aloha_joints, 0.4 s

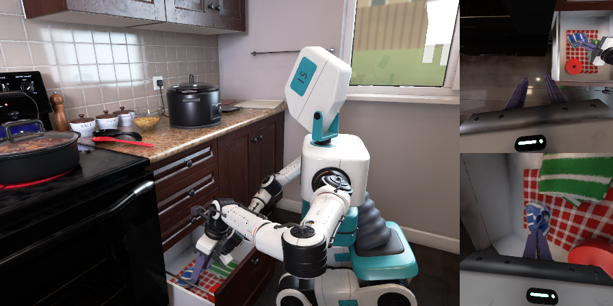R joints 51 -1 -104 50 12 -48 23, 588 4 284, 67 2 -75, -72 30 -63, 4. L joints 108 80 -115 125 75 -66 -140, 443 341 580, 37 -5 -93, -13 -99 0, 45. Torso joints 19. Base. Camera 116 1051 1226, 27 -91 -31, -96 -27 -3
[1.891, 1.403, -2.001, 2.174, 1.306, -1.148, -2.444, 0.35, 0.893, -0.020, -1.808, 0.865, 0.216, -0.833, 0.400, 0.03, 0.019, 0.000, 0.000, 0.000]

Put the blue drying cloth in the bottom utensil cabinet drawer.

[1.891, 1.403, -2.001, 2.174, 1.306, -1.148, -2.444, 0.35, 0.877, -0.013, -1.793, 0.847, 0.316, -0.773, 0.314, 0.00, 0.019, 0.000, 0.000, 0.000]
